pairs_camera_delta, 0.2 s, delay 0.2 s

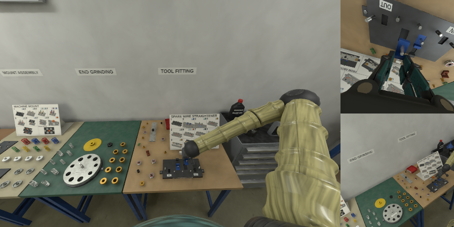R 111 295 792, -1 48 88, -100 3 -3, 23. Base. Head -17 36. Camera 1700, 0 -81 -58

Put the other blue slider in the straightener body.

position x=+0 y=+23 z=+17 rotation rx=-0.1 ry=+0.0 rz=+0.0 grip=-11 | base forward=+0 left=+0 turn_left=+0.0 | head pan=+0.1 tilt=+0.0
